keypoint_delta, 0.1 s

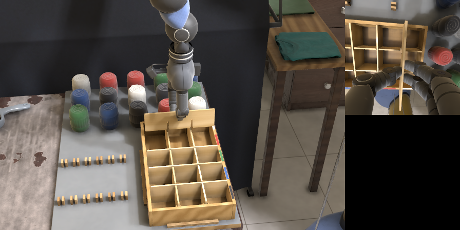R 14 818 1068, -1 100 7, -11 -7 99, 0, tips 0 -10 176, 15 10 177, -15 10 178. Camera 972, 0 61 79, 100 1 0

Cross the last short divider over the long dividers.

R500504500500500498500500498t500523488i500483492m500483492
